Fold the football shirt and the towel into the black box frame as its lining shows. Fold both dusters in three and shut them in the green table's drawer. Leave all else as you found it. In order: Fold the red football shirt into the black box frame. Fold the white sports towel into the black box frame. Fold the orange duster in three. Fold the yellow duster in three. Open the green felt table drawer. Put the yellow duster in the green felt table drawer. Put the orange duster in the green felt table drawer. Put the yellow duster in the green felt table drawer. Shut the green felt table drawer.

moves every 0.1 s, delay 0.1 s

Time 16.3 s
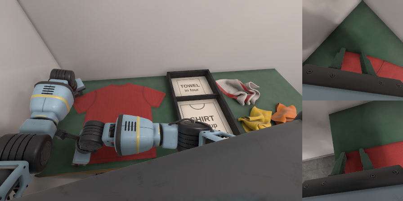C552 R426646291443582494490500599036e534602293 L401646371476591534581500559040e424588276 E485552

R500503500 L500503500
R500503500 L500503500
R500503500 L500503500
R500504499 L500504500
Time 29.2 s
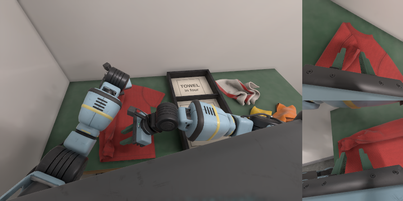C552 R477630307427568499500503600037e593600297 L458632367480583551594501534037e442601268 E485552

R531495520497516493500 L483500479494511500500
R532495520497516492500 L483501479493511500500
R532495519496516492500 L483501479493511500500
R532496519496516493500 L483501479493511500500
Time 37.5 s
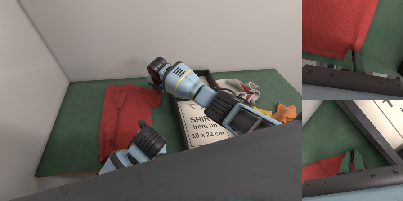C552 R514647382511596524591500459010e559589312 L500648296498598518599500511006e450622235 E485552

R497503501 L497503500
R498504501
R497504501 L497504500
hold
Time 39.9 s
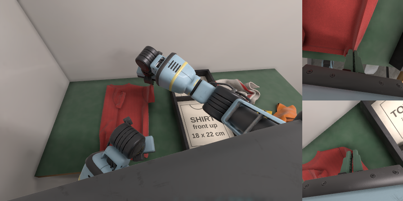C552 R500628381508592538596503473005e556585313 L495640296517597519598481511002e444624230 E485552

R482489498503495500500 L492495499501500495500
R480490498503496500500 L492495499501500495500
R479491498504496500500 L492496499500500494500
R479492498504496499500e489494501 L492497499500500494500
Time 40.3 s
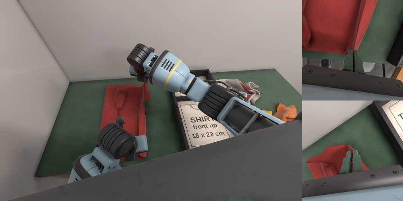C552 R491623381506590543598504480005e551584314 L491637295524595521596473510002e442625227 E485552

R479495498504496499500e488494501 L492497500500500495500
R478496498504496500500 L491497500501500495500
R478498498503496500500 L491499499501500495500
R478500498503496500500 L491500498500500495500
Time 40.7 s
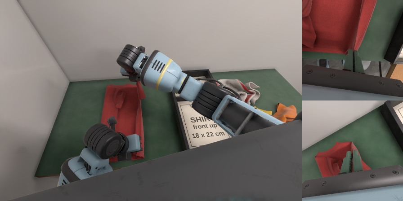C552 R482620380503587549599504486005e545582313 L487636295532592521593465510002e439625224 E485552

R483501498503497500500 L494500499500500496500
R492501499 L497500500
hold
hold
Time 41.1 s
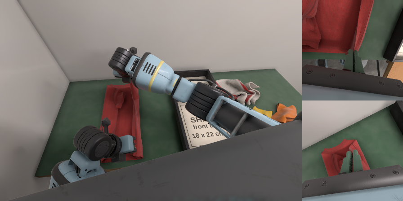C552 R476620379502586551599504490005e542581313 L485636295536591522592461510002e437625222 E485552

hold
hold
hold
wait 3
R492501499502498499500 L497500500500500496500
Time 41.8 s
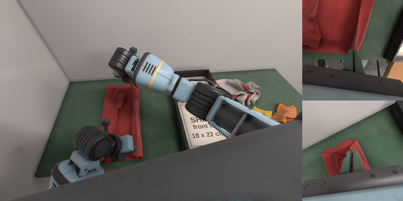C552 R476620379502586551599504490005e542581313 L485636295536591522592461510002e437625222 E485552

R483501498504496499500 L494499500501500494500
R479504497504495499500 L492500499501500494500
R479507498504495499500 L492501499500500494500
R480509498503496499500 L492503499500500494500
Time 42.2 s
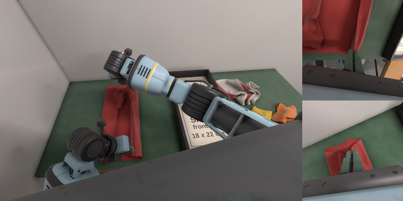C552 R470622378500583556600503496005e537581311 L483636294543588522588454509002e435626219 E485552

R481510498504496500500 L492505499501500495500
R482512498504496500500 L493505500501500495500
R483514497504496500500 L494505499500500494500
R484515498504496500500 L493506499500500494500
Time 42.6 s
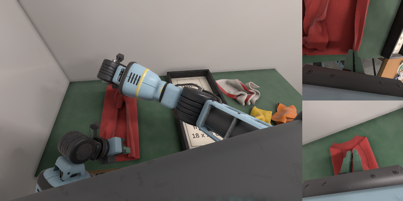C552 R462626378498580560600502501005e532582308 L480638294549584523585448509002e433626215 E485552

R485516499503495499500 L494507500501500495500
R486517499503495499500 L495507500501500495500
R487517498504496500500 L495507500501500495500
R489519498504496500500 L496508499500500495500
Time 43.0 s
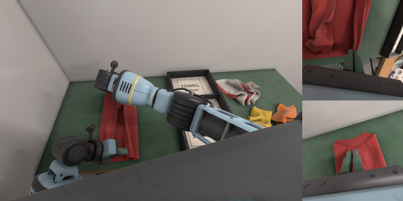C552 R455634377494577564600501509005e525583304 L477641294557579524580440508002e431626210 E485552

R491520499504496500500 L496509499500500495500
R492520499504496500500 L497509500501500494500
R494518499503496500500 L497508500501500495500
R496511499502497500500
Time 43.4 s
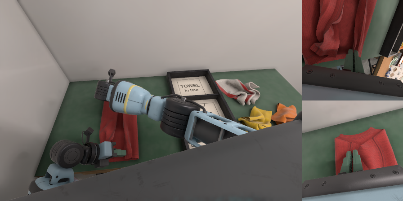C552 R451642376490573568599500515005e520584299 L475645294563574524575434508002e430626207 E485552

R499504500 L500501500500500499500
hold
hold
hold
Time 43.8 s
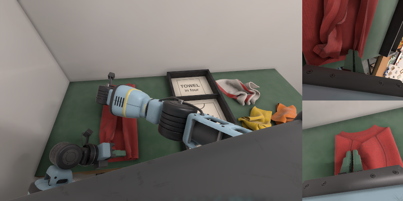C552 R450644376489572569599500516005e520585299 L475645294564573524573433508002e430626207 E485552

hold
R500501500500500500504 L500500500500500500510
L500500500500500500506
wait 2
R500500500500501500509 L500500500500500500507
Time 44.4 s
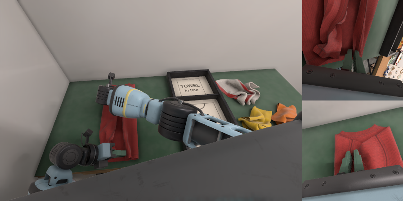C552 R450644376489572569599500516009e520585299 L475645294564573524573433508006e430626206 E485552

hold
hold
hold
R501500500500500500508 L500500500500500500507
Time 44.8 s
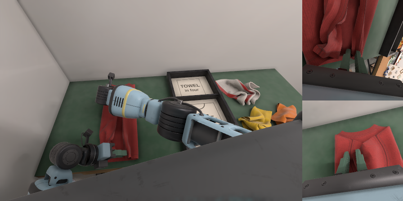C552 R450644376489572569599500516018e519584299 L475645294564573524573433508013e430626206 E485552

hold
R500499500500500500504 L498501500500500500504
R500495497 L494497499
R501491495 L490494499500500501505
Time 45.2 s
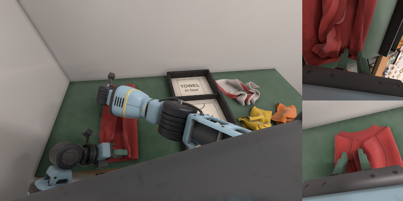C552 R450644376489572569599500516029e521585299 L475645294565572525573432508023e430626206 E485552

R500490494e511501507 L490491499
R502488493 L490490499499500501500
R509482488 L489491499495498503500
R516477483499500499503 L489491498491496505504
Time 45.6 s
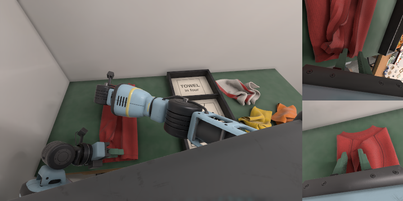C552 R452638373489572569599500516030e529587303 L470641293563574524574434509028e427625208 E485552

R519474481 L489490498490496507500
R519475480500499500500 L489491498490496508500e487496517
R521485479497495499500 L491495498494494506500e485495509
R523495479493490497500 L493498499498493504500e489497499
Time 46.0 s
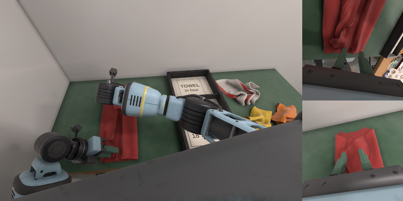C552 R460628364488572568598500517033e543590307 L465637292554583517579444523032e422624214 E485552

R525501479492488496500 L495500499500492503500e495500494
R525501478492488497500 L495500499501492504500e499500494
R525501478491488497500 L495500499501493504500
R524500478491487497500e532497504 L494499500501493504500
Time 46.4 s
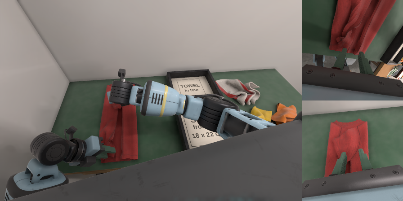C552 R471628354481580556594498534033e558592309 L463637292547585523579448532032e421624211 E485552

R524501478492487496500 L494500500501492504500
R524500478492488496500 L495500499501492504500
R525501477491488497500 L495499499501492503500
R525501478491488497500 L494499499501492503500
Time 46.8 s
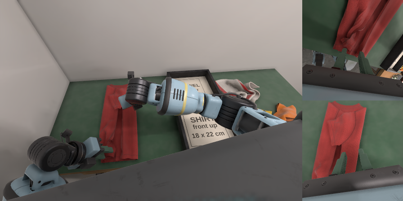C552 R481628345477588542586498551033e571591310 L460637291539588529578452541032e422624209 E485552

R525500478492488496500 L494500499500492504500
R525499478492488496500 L495500499500492504500
R525500477492488497500 L495499500501493504500
R525501477491487497500 L494499499501493504500
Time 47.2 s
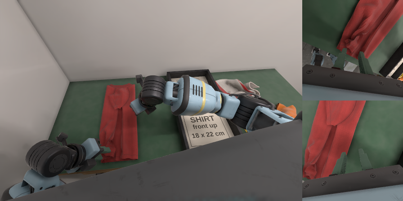C552 R491628336475593529576500565033e580590309 L458637291531589533575456549032e423624207 E485552

R526500477491487497500e525491498 L494500499501492504500
R524500479492489497500 L495500499501492503500
R515500487495493498500 L497499499500495502500
hold
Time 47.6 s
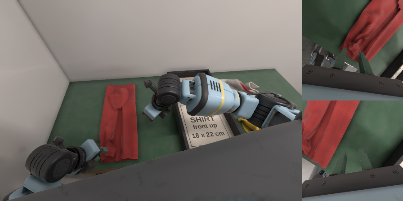C552 R503628326476596511562506578033e592587308 L455637291522590538571459557032e425625205 E485552

hold
hold
hold
B500495498
